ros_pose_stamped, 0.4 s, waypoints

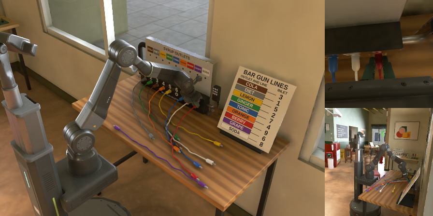R 708 -165 61, 50 0 -87, 0 -100 -1, 16. Base. Camera -513 -1095 1061, 59 58 -56, 70 -72 0
pose: {position: {x: 0.7084, y: -0.1650, z: 0.0610}, orientation: {x: -0.966, y: 0.003, z: -0.258, w: 0.002}}
gripper: {position: 0.0160}
base: {forward: 0.0000, left: 0.0000, turn_left: 0.000}

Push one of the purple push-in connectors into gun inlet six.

pose: {position: {x: 0.7069, y: -0.1648, z: 0.0657}, orientation: {x: -0.966, y: 0.002, z: -0.260, w: 0.003}}
gripper: {position: 0.0270}
base: {forward: -0.0001, left: 0.0000, turn_left: 0.000}
